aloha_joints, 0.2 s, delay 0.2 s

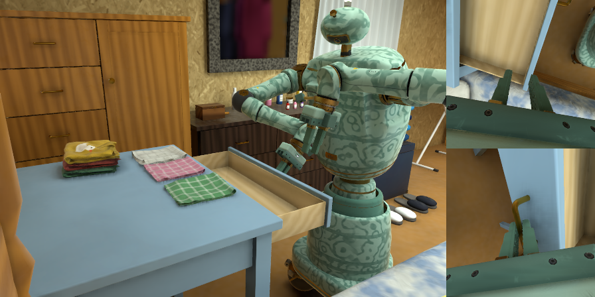R joints 93 6 -116 122 70 -121 77, 435 -3 743, 67 1 -74, 74 -1 67, 9. L joints 117 55 -93 126 117 -98 12, 484 198 915, 24 -9 -97, -97 0 -24, 29. Torso joints 192. Base. Camera 1168 862 1204, -48 -82 -30, -86 51 -1
[2.042, 0.955, -1.630, 2.207, 2.050, -1.718, 0.206, 0.27, 1.624, 0.111, -2.030, 2.127, 1.225, -2.110, 1.338, 0.08, 0.192, 0.000, 0.000, 0.000]

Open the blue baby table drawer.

[2.042, 0.954, -1.630, 2.208, 2.050, -1.719, 0.208, 0.27, 1.626, 0.114, -2.030, 2.132, 1.230, -2.114, 1.343, 0.00, 0.192, -0.002, 0.000, 0.000]
